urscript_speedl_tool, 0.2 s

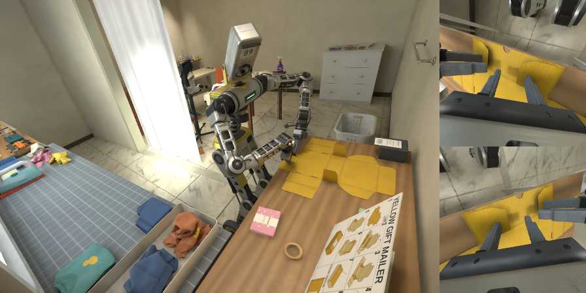R 302 737 984, 29 87 41, 50 -50 71, 50. L 358 736 1062, -28 87 -41, 51 50 70, 50. Base. Camera 773, -8 52 85, 99 15 0

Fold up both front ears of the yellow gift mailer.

speedl(in_tool([-0.003, -0.006, -0.075, 0.05, 0.01, 0.00]), a=5) # right
rq_move(139) # right
speedl(in_tool([-0.001, 0.007, -0.072, -0.04, 0.02, -0.01]), a=5) # left
rq_move(139) # left
set_base([0.000, 0.000, 0.00])
